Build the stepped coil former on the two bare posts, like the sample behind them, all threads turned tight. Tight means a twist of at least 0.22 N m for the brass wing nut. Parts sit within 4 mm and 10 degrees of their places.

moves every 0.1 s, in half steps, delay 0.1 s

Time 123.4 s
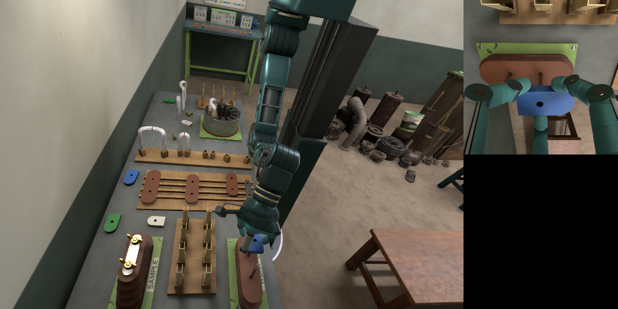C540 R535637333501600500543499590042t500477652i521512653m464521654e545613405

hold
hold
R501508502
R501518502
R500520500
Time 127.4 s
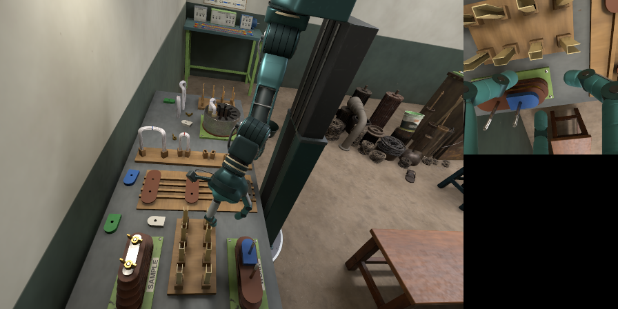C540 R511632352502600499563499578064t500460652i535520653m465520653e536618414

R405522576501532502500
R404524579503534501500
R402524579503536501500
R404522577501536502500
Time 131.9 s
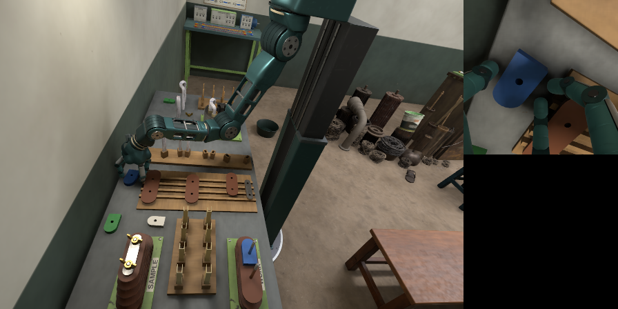C540 R438670409500600500600500507050t500436653i516509653m486508652e515621439

hold
Rt500510500
Rt500510500
Rt500510499
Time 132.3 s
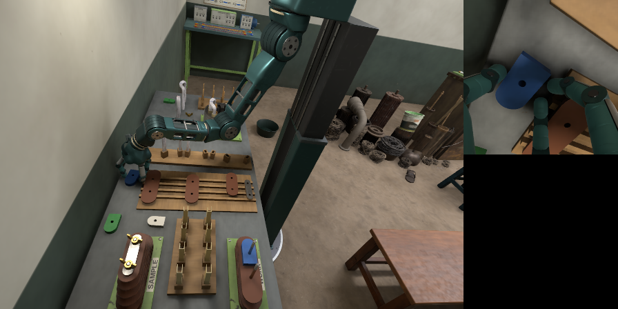C540 R439670409500600500600500507041t500448653i516509653m486508652e515621439

Rt500510499
Rt500509499i499500500
Rt500509499i498499499
Rt500510498i497498498
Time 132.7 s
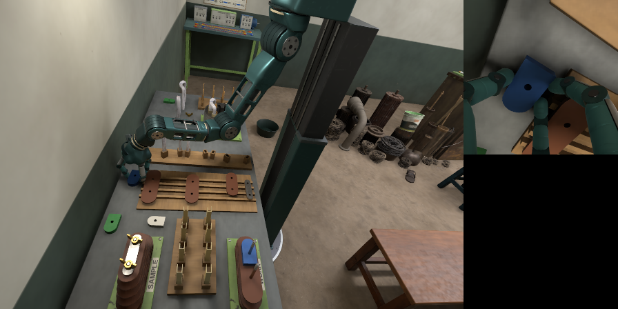C540 R439670409500600500600500507037t500456653i517510653m486508652e515621439

Ri496498498
Ri495497498
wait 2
R502474499
R505442496
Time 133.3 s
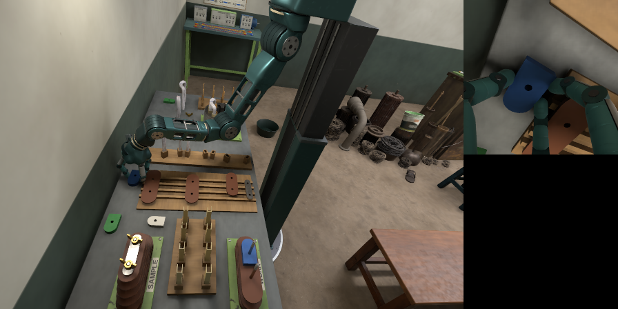C540 R439668409500600500600500507037t500456652i516509653m485509652e515621439

R515412483i496498498
R532398472
R551404456500498500500
R566422439
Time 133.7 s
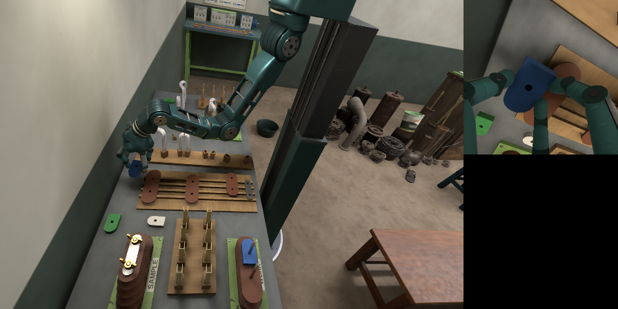C540 R445649403499600500600501508037t500457652i517510653m484509653e515620435

R581446427i495497498
R588464422i496498498
R591476421
R593482420499498498500
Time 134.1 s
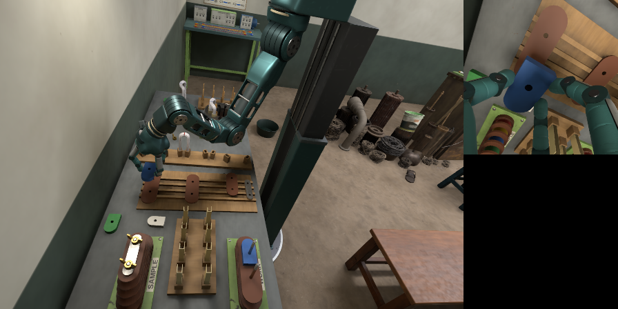C540 R464640387499600500600501508037t500457652i517510653m484509653e520620428

R593486420
R591488421
R592486418
R592486418
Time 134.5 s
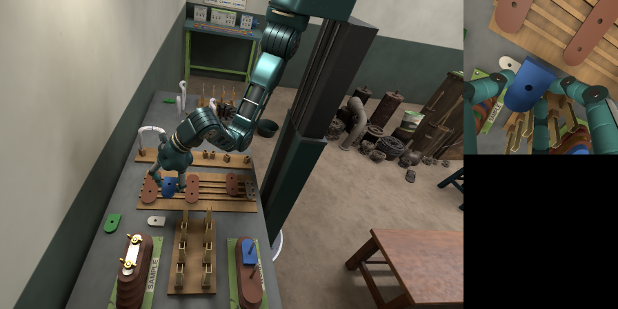C540 R484637370499600499600501509037t500457652i517510653m484509653e528618419

R591486421499498498500
R591486421
R591486421
R591486421
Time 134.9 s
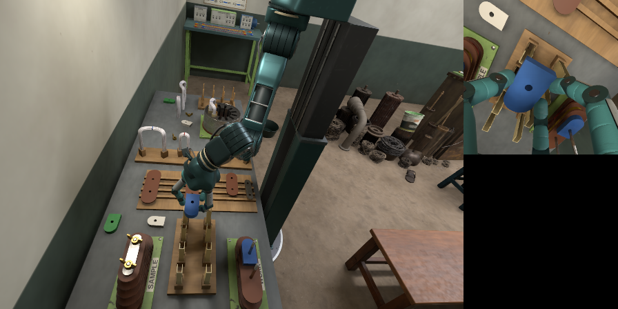C540 R504634353500600499600500510037t500457652i517510653m484509653e535614408

R593486420497498499500
R591486421
R592488423
R592488423
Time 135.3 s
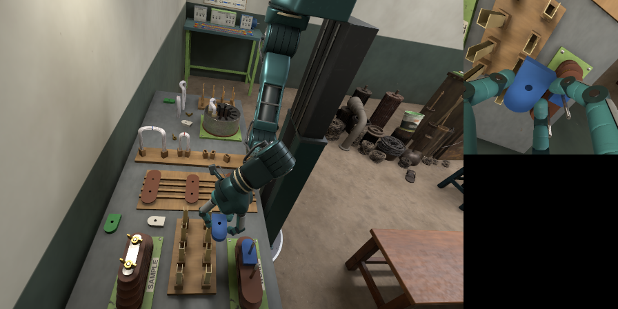C540 R524631336500600499599500511037t500457652i517510653m484509653e545606397

R593492420
R589498422
R569510440
R545518463
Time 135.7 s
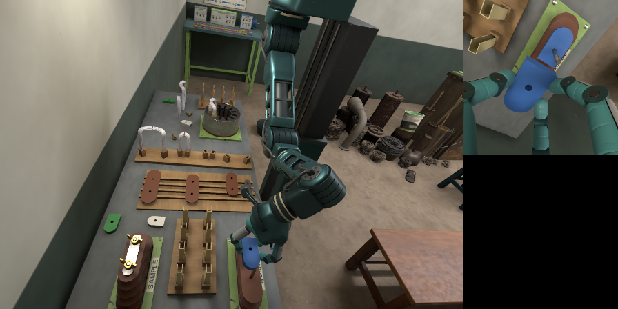C540 R542631321500600499599500511037t500457652i517510653m484509653e554594386

R521514483
hold
R498500501
hold
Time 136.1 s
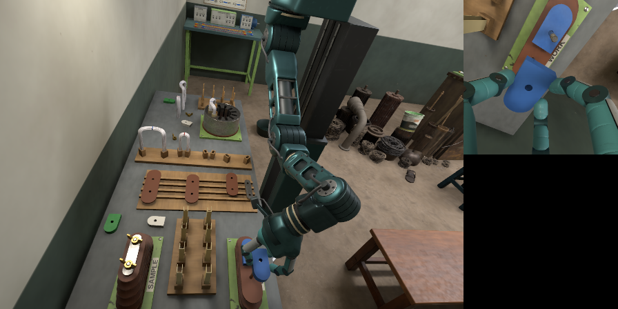C540 R545633318500600498599500511037t500457652i517510653m484509653e556592385

R498500501500498500500
hold
R500502500499500498500
R498506501
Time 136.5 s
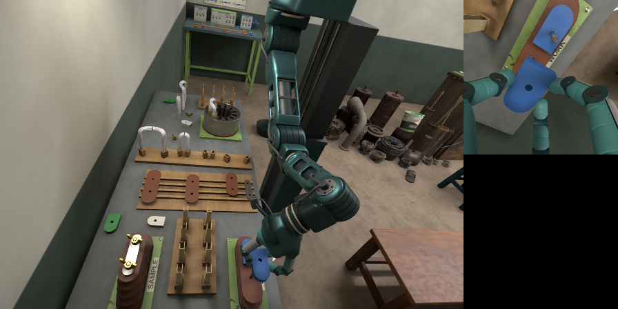C540 R545633318501600498599500511037t500457652i517510653m484509653e555592385

R497510499497500497500
R498512501
R500512500
R500510500
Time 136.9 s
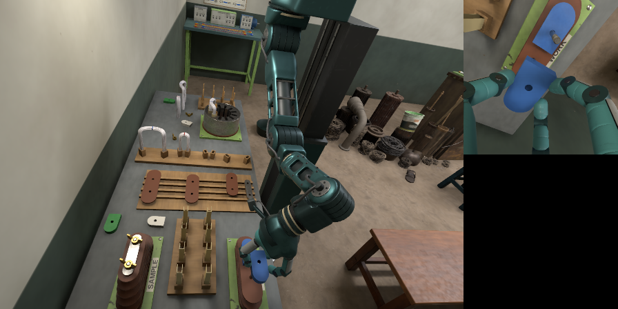C540 R545636318502600497599498511037t500457652i517510653m484509653e555593386

R500506500
R500504500
hold
hold
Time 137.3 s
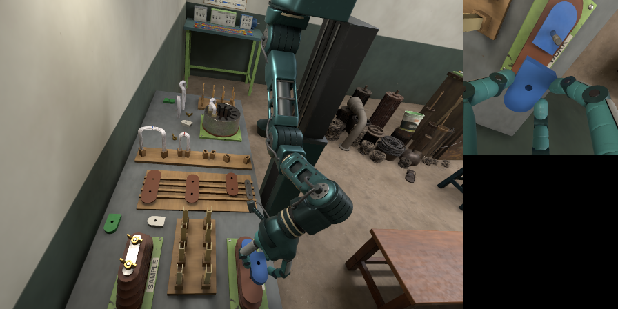C540 R545637318502600497599498511037t500457652i517510653m484509653e555594386

hold
R500508500
R500518500
R500522500
R500518500
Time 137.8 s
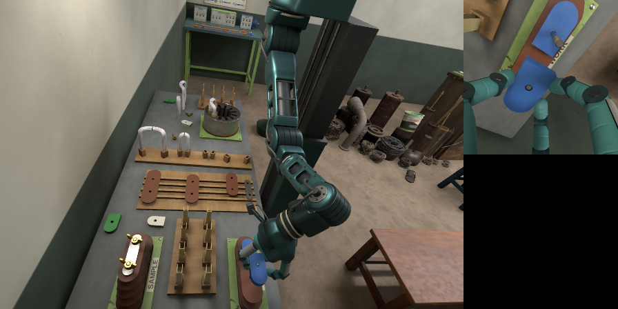C540 R545640318502600497599498511037t500457652i517510653m484509653e555594387

R500514500
R500510500
R500506500
hold
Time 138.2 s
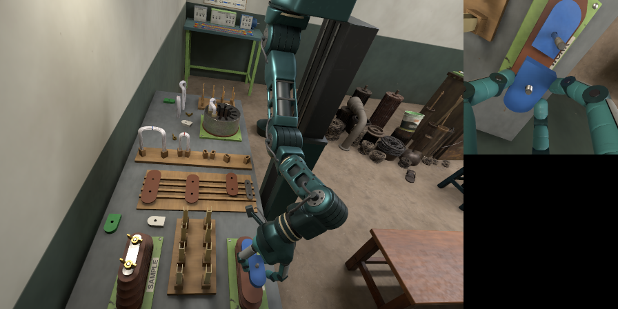C540 R545641318502600496599499511037t500457652i517510652m484509653e555594387

hold
R500502500
R500500500502502499500
R499500503
R500502504500500500500
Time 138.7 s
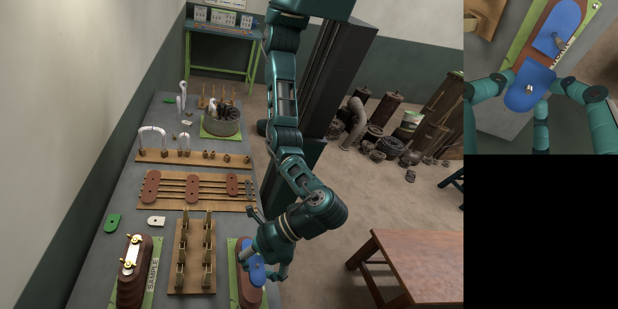C540 R545641318502600497599499510037t500457652i517510652m484509653e555594386

R499502503
R497498499
R499498496
R502500495
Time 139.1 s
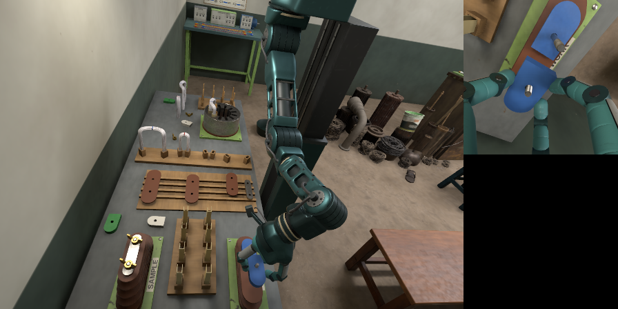C540 R544642318502600497599499511037t500457652i517510653m484509653e555594387

R503500497
R504500500
R501500504
R500500504
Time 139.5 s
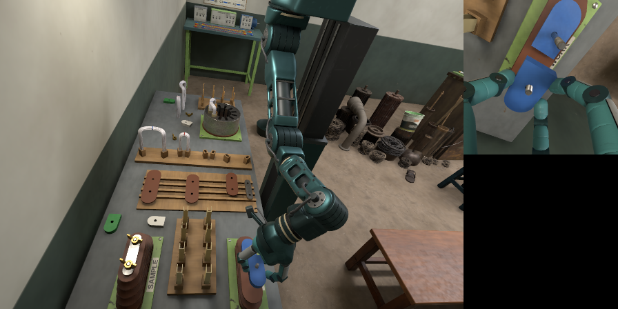C540 R545642318502600497599499511037t500457652i517510653m484509653e555594387

R499502503
R499504498
hold
hold
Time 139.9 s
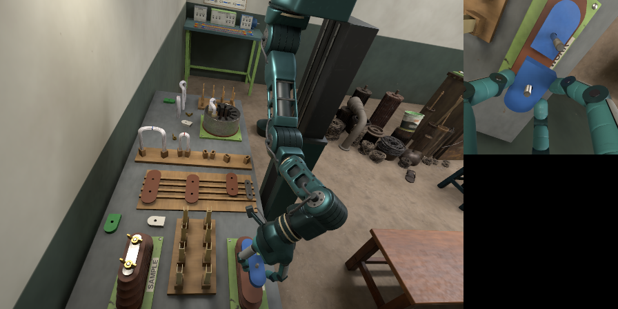C540 R545642318502600497599499511037t500457652i517510653m484509653e555594387

hold
R500512500500502500500
R499526498
R499542498
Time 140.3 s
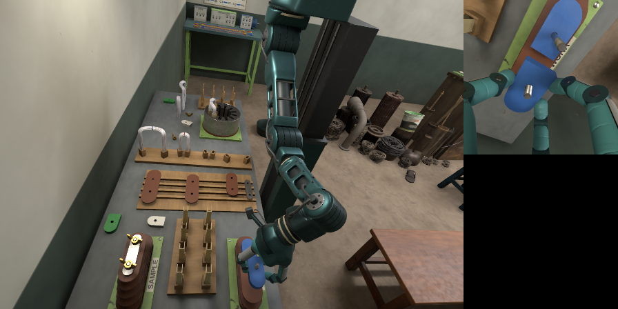C540 R545645318502600497600499510037t500457652i517510653m484509653e555594387

R500548500
R500544500
R500534500
R500518500
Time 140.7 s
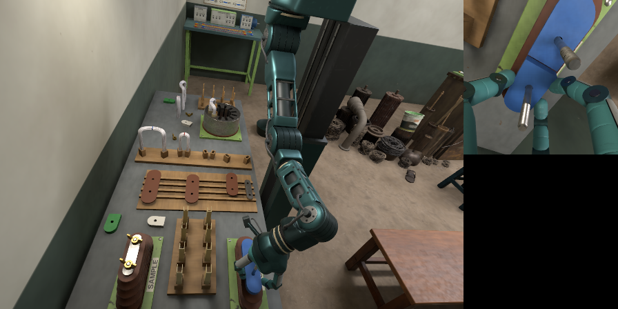C540 R545654318502600497600498510037t500457652i517510653m484509653e555595387

R500506500
hold
hold
Rt500491501i503501500m497501500
hold
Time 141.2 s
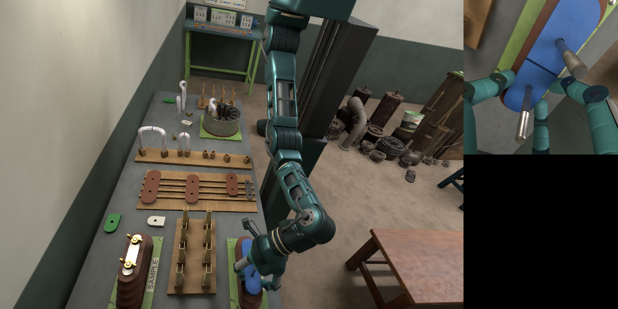C540 R545655318502600497600499510039t500456652i517510653m484510653e555595387

Rt500491500
Rt500492500i503501500m497501500
Rt500493499
Rt500496500i503501500m497501500
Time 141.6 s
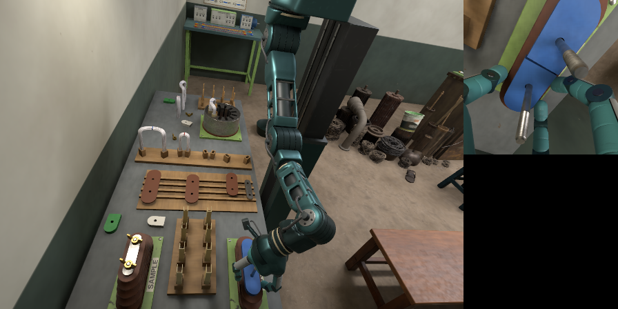C540 R545655318502600497600499510052t500444653i520512653m480511653e555595387

hold
Ri503502499m497501499
hold
Ri503502500m497502500
Ri504503501m496502501
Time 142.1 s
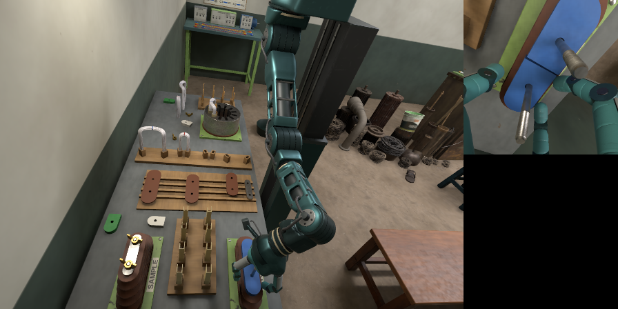C540 R545655318502600497600499510057t500442653i524514652m478513652e555595387

Ri505503501m496502501
R500496500m496502500
R500472500i502501500m497502500
R500442500
